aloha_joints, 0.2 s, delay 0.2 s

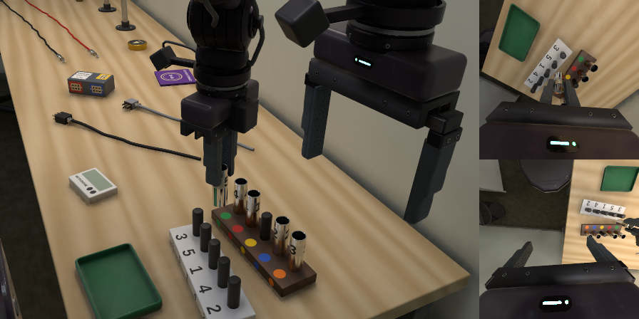R joints 152 -9 -132 94 -29 58 -158, 438 69 284, 0 0 -100, 0 100 0, 110. L joints -39 132 30 112 -62 23 74, 451 303 156, 0 0 -100, 93 36 0, 21. Torso joints 647. Camera 129 -149 510, 53 67 -52, 80 -60 4
[-0.675, 2.307, 0.526, 1.954, -1.081, 0.400, 1.286, 0.19, 2.655, -0.151, -2.308, 1.636, -0.504, 1.006, -2.766, 1.00, 0.647]

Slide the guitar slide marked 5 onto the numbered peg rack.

[-0.663, 2.254, 0.486, 2.016, -1.077, 0.345, 1.285, 0.00, 2.654, -0.151, -2.310, 1.636, -0.504, 1.005, -2.767, 1.00, 0.647]
